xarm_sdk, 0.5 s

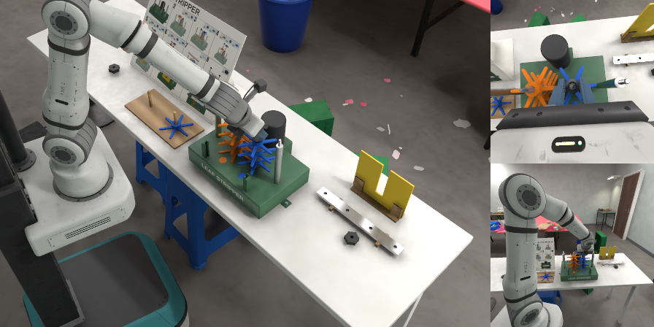R 501 -203 197, 53 13 -84, 24 -97 0, 26. Base. Camera -46 -1087 1252, 33 57 -75, 87 -49 1
arm.set_servo_cartesian([500.7, -202.6, 196.6, -179.9, -33.0, 13.9])
arm.set_gripper_position(204)
base.move(0.0, 0.0, 0.0)

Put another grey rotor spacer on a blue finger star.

arm.set_servo_cartesian([500.8, -202.6, 191.4, -180.0, -33.0, 13.9])
arm.set_gripper_position(281)
base.move(0.2, 0.0, 0.0)
